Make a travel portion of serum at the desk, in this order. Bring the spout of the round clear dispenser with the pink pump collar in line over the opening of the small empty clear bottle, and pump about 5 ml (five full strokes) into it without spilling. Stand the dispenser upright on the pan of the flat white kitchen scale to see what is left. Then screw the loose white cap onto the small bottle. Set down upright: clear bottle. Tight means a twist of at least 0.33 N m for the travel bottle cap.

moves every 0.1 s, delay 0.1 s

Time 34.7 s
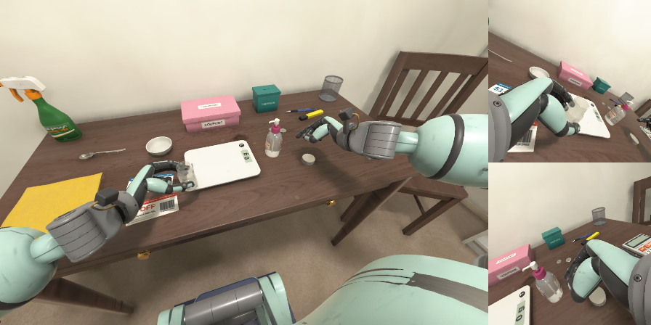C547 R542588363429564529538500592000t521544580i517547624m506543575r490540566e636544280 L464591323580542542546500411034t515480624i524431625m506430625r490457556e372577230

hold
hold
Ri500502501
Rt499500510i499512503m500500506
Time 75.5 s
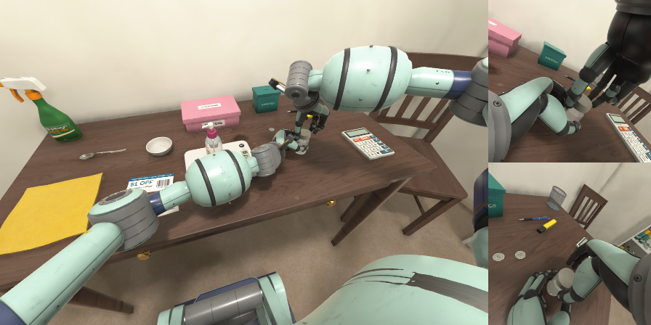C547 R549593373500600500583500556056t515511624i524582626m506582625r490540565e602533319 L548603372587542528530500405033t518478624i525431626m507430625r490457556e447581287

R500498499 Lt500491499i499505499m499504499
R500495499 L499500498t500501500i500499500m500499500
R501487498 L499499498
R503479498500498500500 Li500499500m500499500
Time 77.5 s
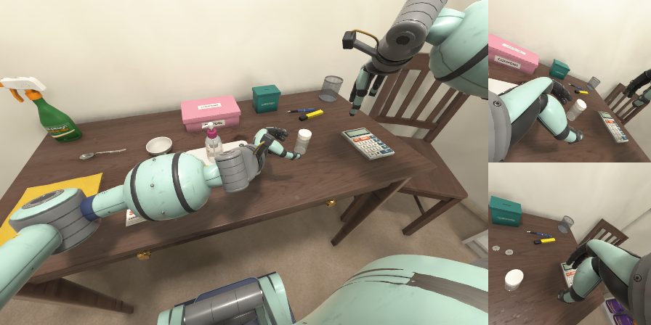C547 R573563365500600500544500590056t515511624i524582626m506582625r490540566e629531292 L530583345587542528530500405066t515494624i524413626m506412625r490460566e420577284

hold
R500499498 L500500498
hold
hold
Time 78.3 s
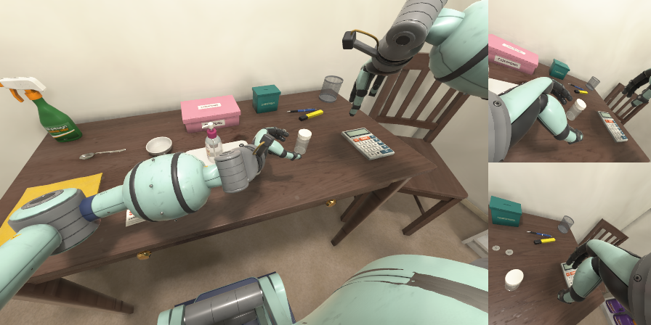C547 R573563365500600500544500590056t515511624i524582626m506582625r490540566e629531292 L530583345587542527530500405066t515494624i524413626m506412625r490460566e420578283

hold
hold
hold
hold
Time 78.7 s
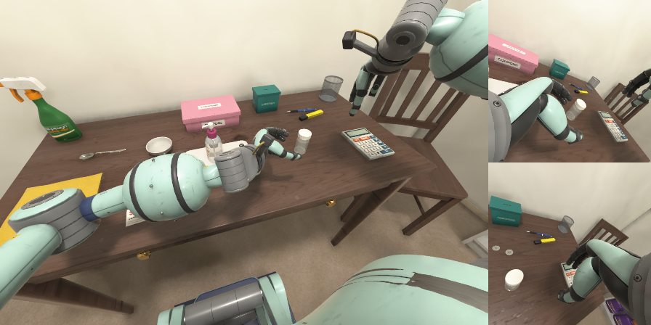C547 R573563365500600500544500590056t515511624i524582626m506582625r490540566e629531292 L530583345587542527530500405066t515494624i524413626m506412625r490460566e420578283

hold
hold
hold
hold
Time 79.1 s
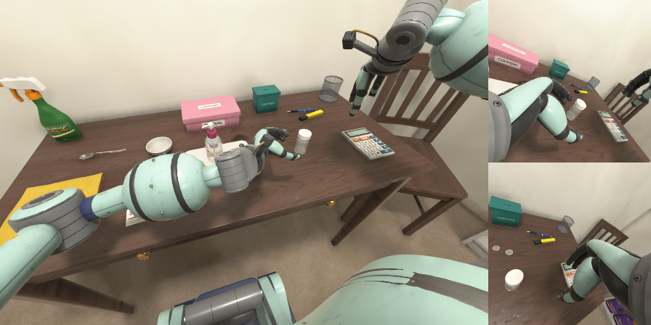C547 R573563365500600500544500590056t515511624i524582626m506582625r490540566e629531292 L530583345587542528530500405066t515494624i524413626m506412625r490460566e420578283

done
